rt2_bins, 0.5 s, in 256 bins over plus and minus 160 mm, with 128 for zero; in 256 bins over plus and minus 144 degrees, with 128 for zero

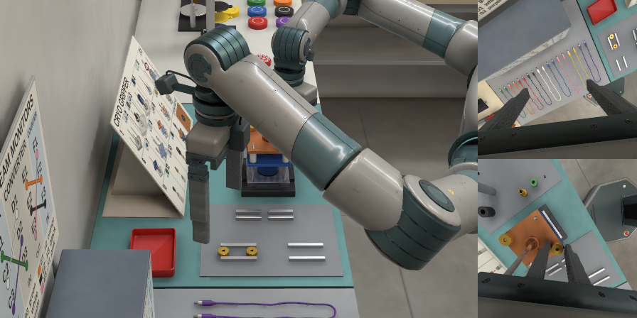R 519 -57 926, -1 0 -100, -93 38 0, 32. L 452 560 1212, 0 0 -100, 0 -100 0, 128. Base. Camera 105 1450 1979, 27 -77 -58, -94 -34 1

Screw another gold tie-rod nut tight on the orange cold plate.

0 128 128 128 128 128 124 231 128 128 128 128 128 128 0 128 128 128
